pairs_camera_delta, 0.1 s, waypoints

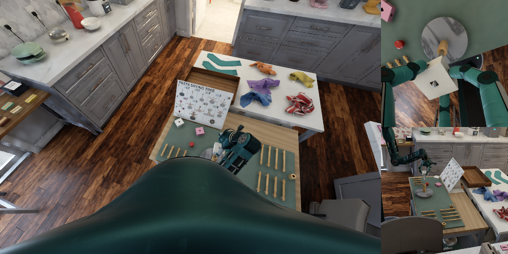R 176 117 746, -8 49 87, 29 84 -45, 49, tips 0 -40 152, 15 9 151, -35 20 152. Base. Head -2 60. Camera 984, 0 -50 -86

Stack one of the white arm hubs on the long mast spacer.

position x=+1 y=+18 z=+30 rotation rx=+1.5 ry=-5.2 rz=+2.1 grip=-16 thumb thumb_x=+0 thumb_y=+6 thumb_z=-1 index index_x=+1 index_y=+0 index_z=+0 middle middle_x=+6 middle_y=-7 middle_z=-1
